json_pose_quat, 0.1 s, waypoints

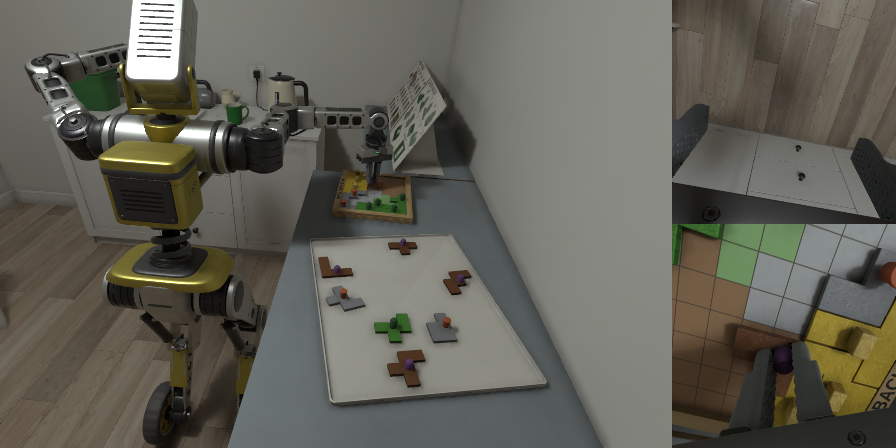R 393 -498 49, 0 0 -100, -47 88 0, 14. L 469 254 195, 0 0 -100, 0 100 0, 110. Base. Camera -833 -462 644, 84 5 -54, 9 -99 4
{"right": {"position": [0.393, -0.498, 0.049], "rotation": [0.000, -0.241, 0.970, -0.001], "gripper": 0.014}, "left": {"position": [0.469, 0.254, 0.195], "rotation": [0.000, 0.000, 1.000, 0.000], "gripper": 0.110}, "base": [0.000, 0.000, 0.000]}

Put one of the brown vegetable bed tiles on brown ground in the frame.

{"right": {"position": [0.392, -0.499, 0.046], "gripper": 0.000}}
